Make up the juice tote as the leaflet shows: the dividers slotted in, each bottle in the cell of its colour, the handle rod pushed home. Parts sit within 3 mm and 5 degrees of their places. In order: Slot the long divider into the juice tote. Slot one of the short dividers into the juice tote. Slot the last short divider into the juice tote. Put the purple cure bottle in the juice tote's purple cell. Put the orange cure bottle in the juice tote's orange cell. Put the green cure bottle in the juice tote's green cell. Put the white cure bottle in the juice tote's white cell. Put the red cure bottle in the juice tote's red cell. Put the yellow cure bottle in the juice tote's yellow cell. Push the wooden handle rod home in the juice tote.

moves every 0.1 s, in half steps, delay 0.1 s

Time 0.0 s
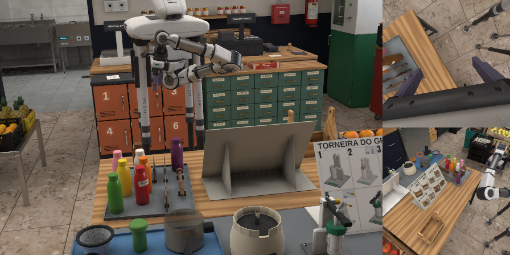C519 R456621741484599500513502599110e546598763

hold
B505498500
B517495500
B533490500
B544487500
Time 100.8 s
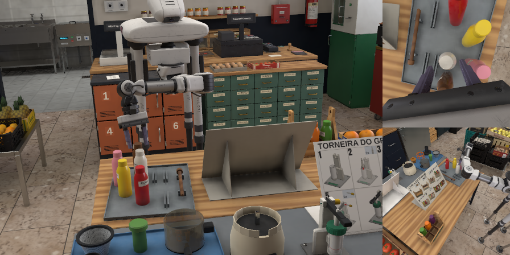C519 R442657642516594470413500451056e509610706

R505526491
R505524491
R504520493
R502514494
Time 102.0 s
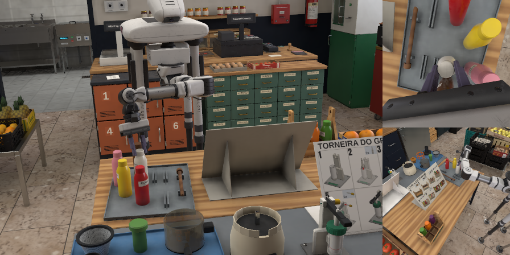C519 R444663640517594470413500451033e510613706

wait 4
R500490500
R502478501
R506456502
R512442505500498500500
R527430512498492499500
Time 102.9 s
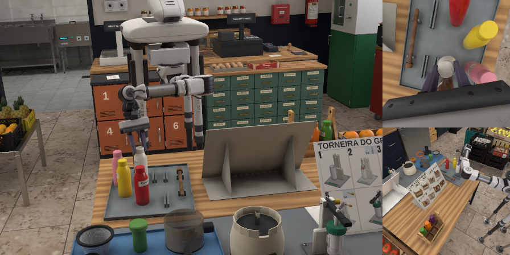C519 R444658640517594470413500451033e510610707

R543432521498488499500
R566440530500482500500
R585452535500478500500
R597462540500474500500
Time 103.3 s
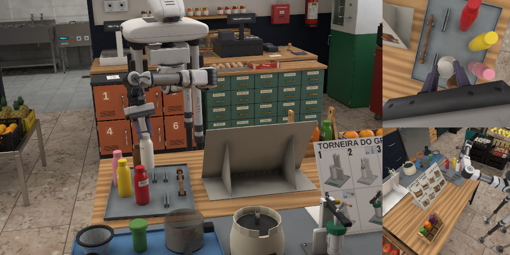C519 R455645645519594472418500442033e518603713

R603468545500472500500e567490551
R606470548500472500500e566488558
R607470546500472500500e561462573
R607470546501470498500e555454578
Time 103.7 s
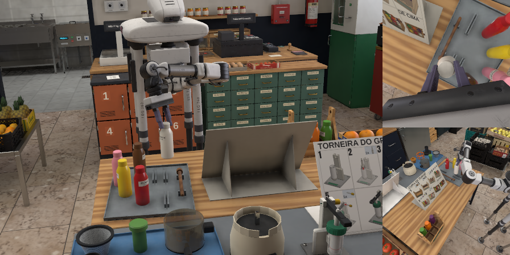C519 R476639655524594476431499428033e532599726

R607470546501470498500
R605470547500472500500
R607470546500472500500
R607470546500470500500
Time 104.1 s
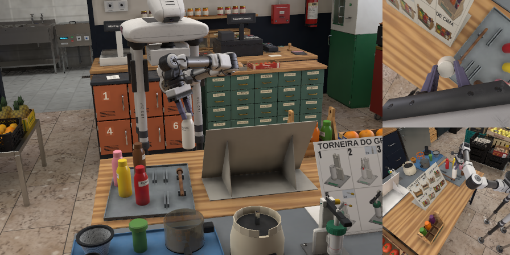C519 R497633664529594481447500415033e542594742

R607472546500470500500
R605470547500472500500
R605470547500472500500e528498566
R606470545500472500500
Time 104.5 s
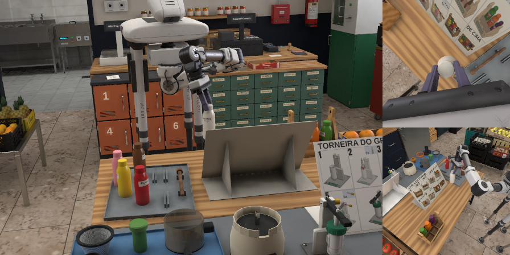C519 R519627674532594488465499406033e549593757

R607470546501472498500
R607470546501472498500
R605470547500472500500
R605470547500472500500
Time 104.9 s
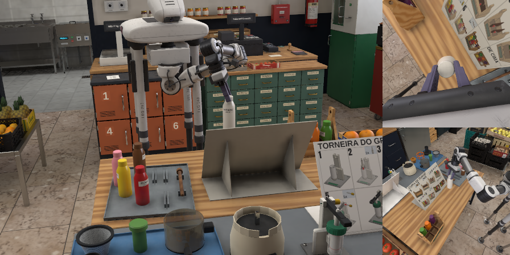C519 R541621684533594495485500401033e552592769

R605470547500472500500
R605470547500470500500e505498538
R606470545500472500500
R606472545498472499500
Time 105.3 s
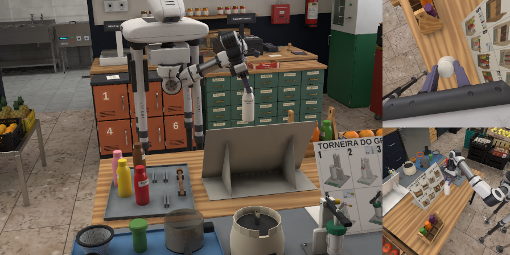C519 R563615693533594502505500400033e553591777

R605470547500472497500
R605470547501472498500
R606470545500472500500
R606472545500472500500
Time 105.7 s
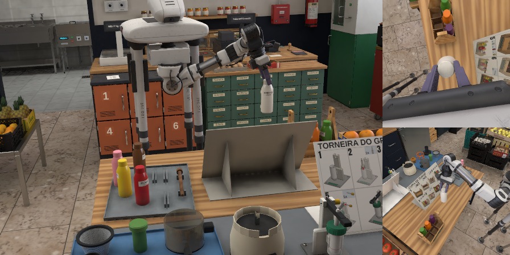C519 R585610703532594508525500403033e553588781

R603472545498472499500
R597478543500472497500
R588490538501476498500
R572516529501482498500
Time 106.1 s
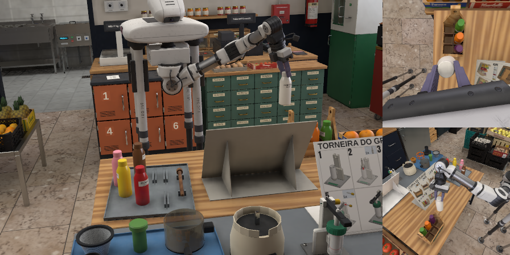C519 R605605713530594514544500410033e552587777

R556542521498486499500
R535572514498490499500
R518592507
R504606501
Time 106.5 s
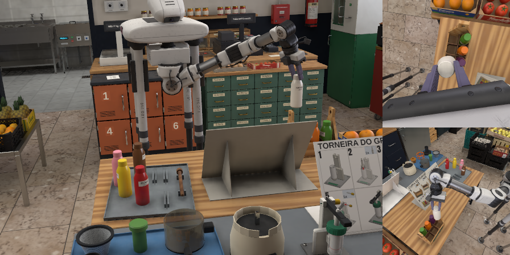C519 R616616717529594516552499415033e555593780

R500606500e524560528
R498594499e519554521
R498576499
R498550499
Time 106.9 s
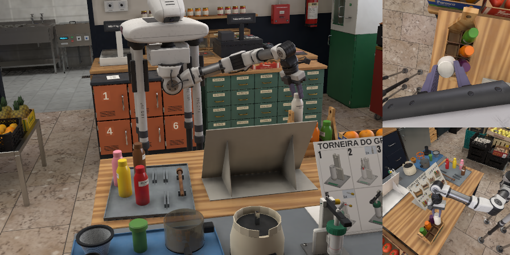C519 R616636717529594517552499415033e559604785

R499532502
R500514500
hold
hold
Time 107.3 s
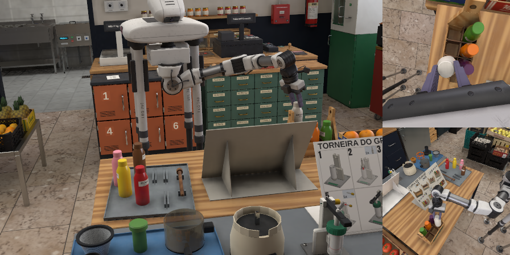C519 R616643717529594517552499415033e559606786

hold
R497500500
R496504499
R496512499
R494522498
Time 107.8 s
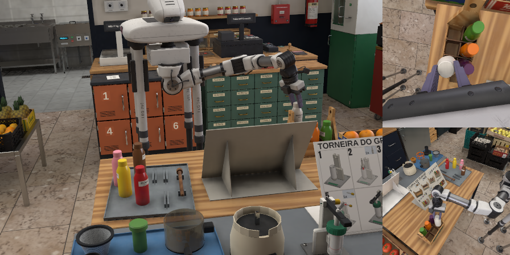C519 R616643717529594517552499415033e559607786

R496536499
R498546499
R500554500
R498554499
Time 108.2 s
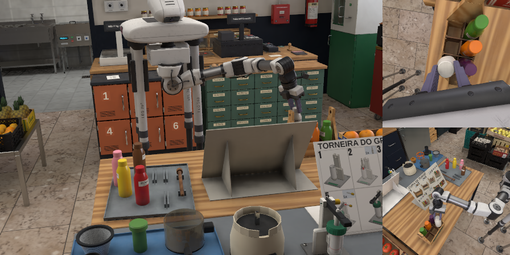C519 R615652716529594517552499415033e560611787

R497548500
R499538502
R502524501
R500512500
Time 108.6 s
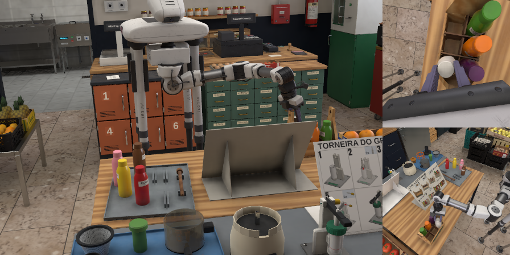C519 R615661716529594517552499415033e561615788

hold
hold
hold
R500500500502500501515
R500500500502500501511
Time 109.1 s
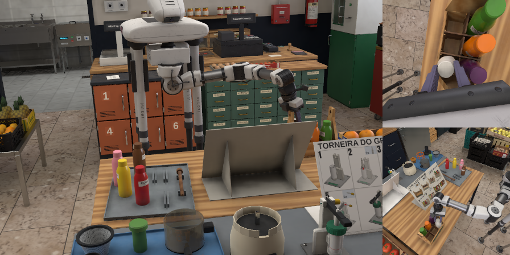C519 R615662716529594517552499415033e561616788

hold
hold
hold
hold
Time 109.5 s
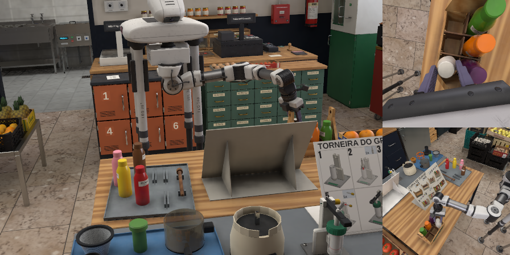C519 R615662716528594517552500415044e561616788

hold
hold
R497490500
R496478499
R493460496
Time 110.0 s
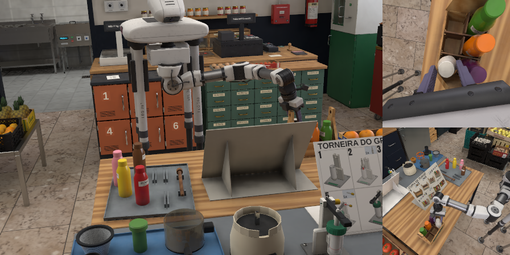C519 R615660716528594517552500415044e561615788

R488444492
R481426489500502500500e491452492
R472418484501504498500e486436488
R460424476503510497500e485440490
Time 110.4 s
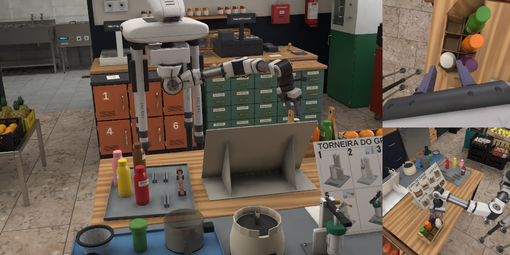C519 R611646714529594517551500414044e559605786

R445438469503514497504
R429460461502520494500
R418480454502526491500
R409496447503530490500
